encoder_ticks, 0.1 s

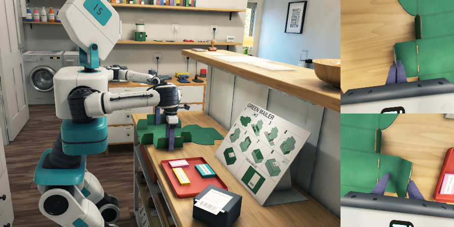R joints 98 12 -105 92 98 -77 78, 437 -4 819, 0 0 -100, 0 -100 0, 55. L joints 85 67 -89 104 -92 87 -143, 438 355 818, 0 0 -100, 0 -100 0, 2. Torso joints 279. Base. Camera 131 -1316 1400, 22 93 -29, 98 -22 3
3164,2186,858,3092,3159,1175,2936,55,3021,2815,1033,3235,996,3038,419,2,279,0,0,2048

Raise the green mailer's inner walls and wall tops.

3163,2185,858,3087,3162,1170,2931,15,3020,2813,1032,3234,995,3038,419,0,279,0,0,2048
